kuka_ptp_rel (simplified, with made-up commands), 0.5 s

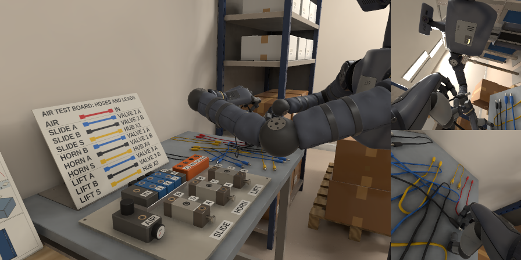R joints -2 68 -19 130 25 -74 71, 424 -353 836, 0 0 -100, 93 -37 0, 14, tips 17 26 106, 17 66 108, 6 43 74, -10 40 66, -21 39 59. L joints 68 10 -60 63 145 -97 -115, 446 -82 1058, -36 -75 -56, 80 6 -59, 1, tips 18 -35 106, 18 -57 109, 6 -45 62, -10 -43 56, -22 -42 51. Torso joints 677. Base. Camera 448 938 1251, 18 -95 -25, -98 -19 0

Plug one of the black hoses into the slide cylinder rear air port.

R: PTP_REL {A1 2.81, A2 -3.96, A3 -1.20, A4 -0.08, A5 -2.34, A6 -6.95, A7 2.92}
R: GRIP(14.9)
R: SET_index({index_x -0.1, index_y 1.0, index_z 0.5})
L: PTP_REL {A1 -0.01, A2 0.02, A3 0.00, A4 0.08, A5 -0.01, A6 0.04, A7 0.02}
L: GRIP(0.0)
